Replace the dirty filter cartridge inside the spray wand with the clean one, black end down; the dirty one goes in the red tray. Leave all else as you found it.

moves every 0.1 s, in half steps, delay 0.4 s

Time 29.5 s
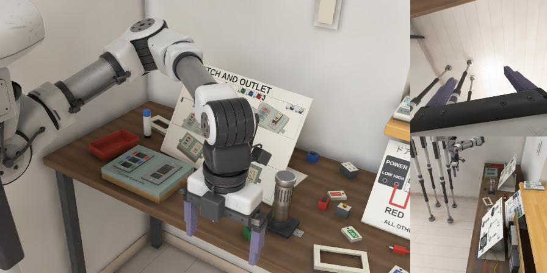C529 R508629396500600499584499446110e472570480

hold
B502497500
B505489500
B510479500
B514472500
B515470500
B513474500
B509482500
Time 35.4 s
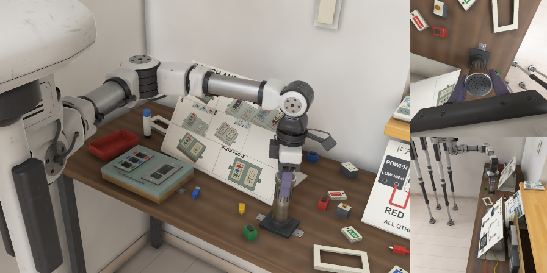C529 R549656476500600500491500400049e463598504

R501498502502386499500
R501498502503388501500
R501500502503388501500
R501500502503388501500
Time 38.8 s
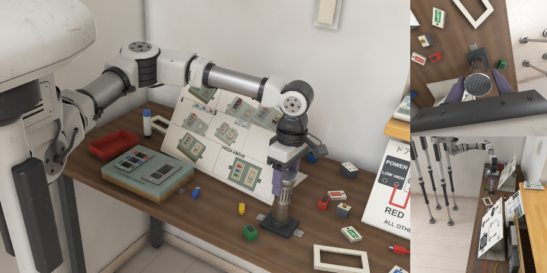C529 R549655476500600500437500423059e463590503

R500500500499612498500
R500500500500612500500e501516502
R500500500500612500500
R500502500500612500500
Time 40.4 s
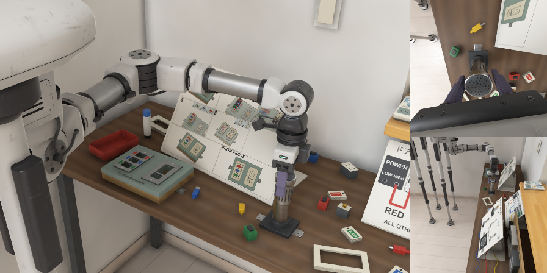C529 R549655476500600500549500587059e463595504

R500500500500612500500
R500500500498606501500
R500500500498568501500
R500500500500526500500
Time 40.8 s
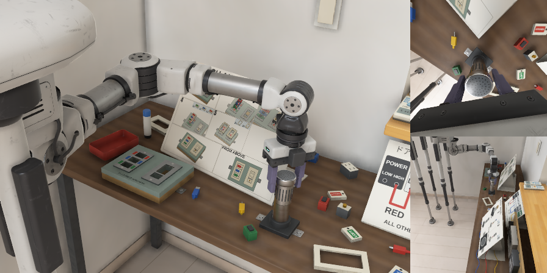C529 R549656476500600500597500524059e463596504

hold
R500500500500500500481
hold
hold
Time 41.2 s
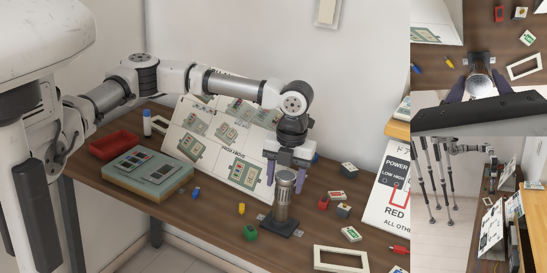C529 R549656476500600500590500457059e463597504

hold
hold
hold
R500500500500492500500
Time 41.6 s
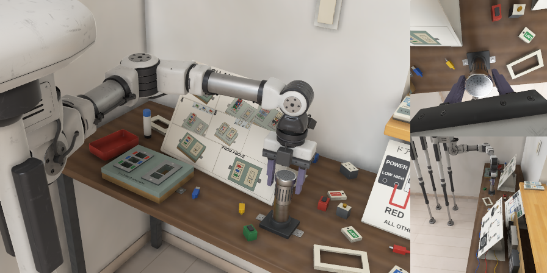C529 R549656476500600500589500455057e463597504

R500500500500454500500
R500500500500412500500
R500500500500392500500e498504501
R498500501503388501500
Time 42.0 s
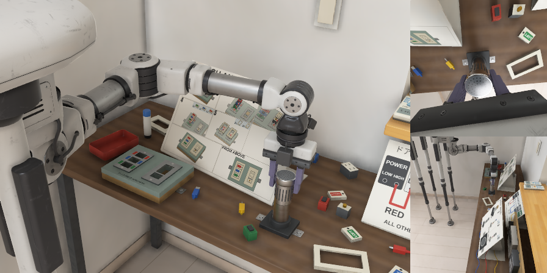C529 R550656476500600500589500455049e463597504

R498500501503388501500
R500500500500388500500
R500500500500388500500
R500500500500388500500
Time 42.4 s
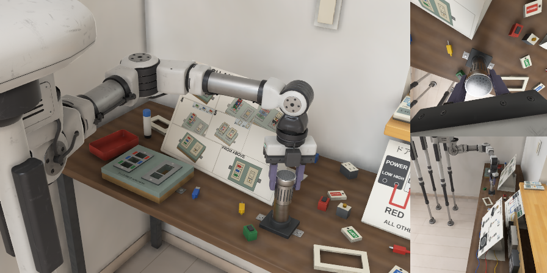C529 R550656476500600500599500515049e463597504

R500500500500388500500
R500500500500388500500
R500500500502386499500
R498500501502386499500e498500501
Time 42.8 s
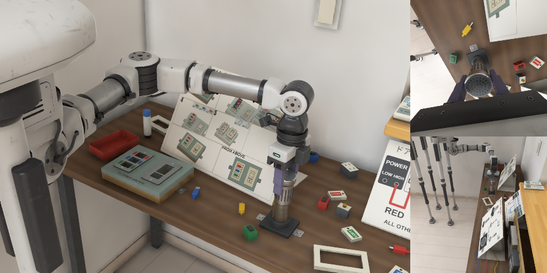C529 R550655476500600500557500582049e463596504

R498500501503388501500
R498500501501388502500
R498500501501388502500
R498500501503388501500
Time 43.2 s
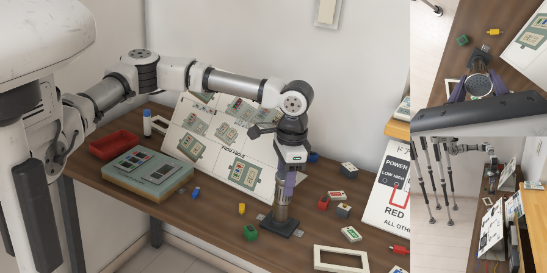C529 R550655476500600500478500598049e463594504

R498500501503388501500
R498500501501388502500
R498500501501388502500
R498500501501388502500
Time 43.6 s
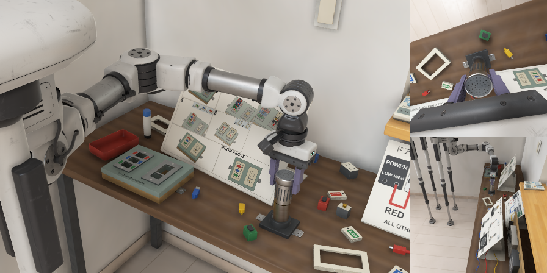C529 R550655476501600499414501551049e463594504

R498500501501386502500e504496498
R498500501501394502510
R498500501501432502509
hold
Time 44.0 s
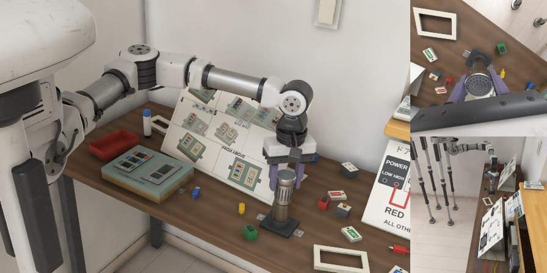C529 R550655476501600500404501473049e463592504

hold
hold
hold
hold
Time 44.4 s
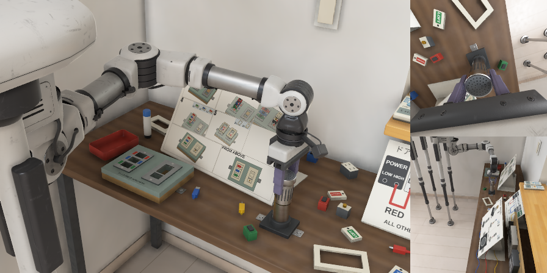C529 R550655476501600500437501423054e463590504

hold
R500500500498544501500
R500500500498590501500
R500500500500612500500
R500500500500612500500
R500500500500612500500
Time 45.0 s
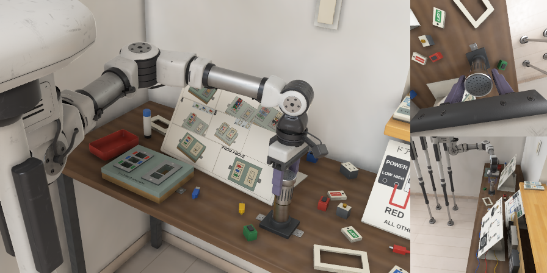C529 R549655476500600500436500423058e463590503

R500500500500612500500
R500500500500612500500
R500500500498612501500
R500500500498614501500
